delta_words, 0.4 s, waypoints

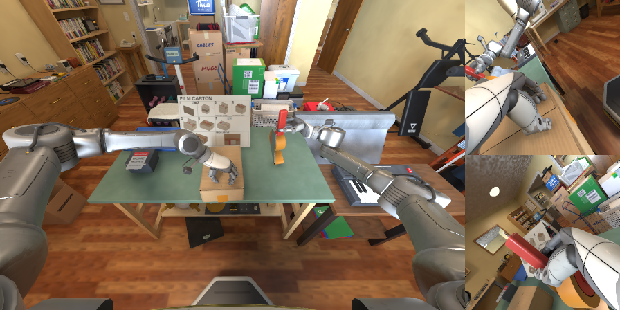R 224 443 612, -98 13 -14, -14 -2 99, 15, tips 15 32 134, 23 64 136, 6 64 136, -11 63 131. L -42 546 376, 0 100 -1, -100 0 -4, 40, tips 14 -25 134, 25 -81 135, 6 -82 135, -11 -85 131. Base. Head 0 46. Camera 1466, 0 72 70, 100 0 0

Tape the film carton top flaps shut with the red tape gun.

R left 70 up 27 away 13 tipaway 6 cw 4 tipleft 6 close 15t500542480i498475489m499488494r500493497 L left 1 down 5 tipaway 0 open 7t499506501i500498500m500499501r500501500 B500500500
